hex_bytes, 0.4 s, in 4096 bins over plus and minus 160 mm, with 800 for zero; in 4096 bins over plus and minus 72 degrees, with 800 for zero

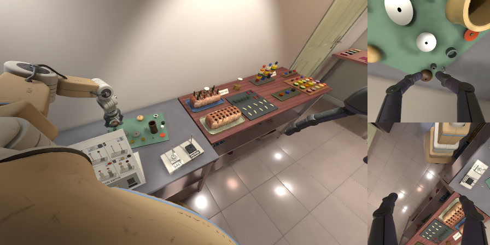R 325 238 148, 0 100 0, -87 0 50, 126, tips 0 -74 146, 0 74 147. L -431 584 511, -30 93 22, -60 -1 -80, 26, tips 0 22 146, 0 -21 146. Base. Head 30 48. Camera 677, 0 75 67, 100 0 0

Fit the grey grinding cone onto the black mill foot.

8008008008008008000008008008008008008006E78C5A08800800800CAE800800800800800800800800800800800
